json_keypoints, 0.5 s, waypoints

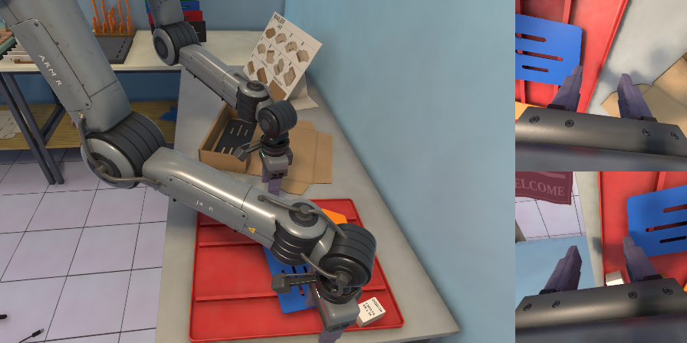R 469 -395 74, -1 0 -100, -25 97 1, 60. L 379 -48 76, 0 0 -100, -25 97 0, 50. Base. Camera 330 -655 657, 2 75 -66, 100 2 5
{"right": {"points": [469.7, -395.6, 194.2, 478.9, -433.7, 74.0, 459.2, -356.3, 74.5]}, "left": {"points": [379.4, -48.3, 196.3, 370.7, -14.2, 76.4, 388.3, -82.3, 76.3]}, "base": [0.0, 0.0, 0.000]}

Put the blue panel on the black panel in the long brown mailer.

{"right": {"points": [468.4, -391.5, 143.8, 477.9, -430.2, 23.7, 457.7, -352.9, 23.8]}, "left": {"points": [380.1, -46.7, 146.2, 371.2, -12.8, 26.2, 388.8, -80.9, 26.2]}}
